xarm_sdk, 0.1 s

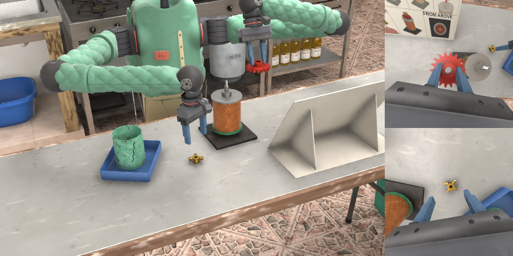R 826 -27 106, 4 4 -100, 60 -80 0, 70. L 654 248 273, 41 1 -91, 1 -100 -1, 33. Camera 2121 -262 919, -85 15 -51, 20 98 -5
right.set_servo_cartesian([826.0, -26.7, 106.0, -179.8, -3.0, 36.9])
right.set_gripper_position(541)
left.set_servo_cartesian([654.1, 247.7, 272.9, -179.6, -24.2, 0.5])
left.set_gripper_position(258)

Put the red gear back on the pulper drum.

right.set_servo_cartesian([829.9, -30.6, 69.3, -180.1, -0.9, 37.5])
left.set_servo_cartesian([666.8, 193.7, 290.6, -179.8, -24.8, -4.0])
left.set_gripper_position(180)
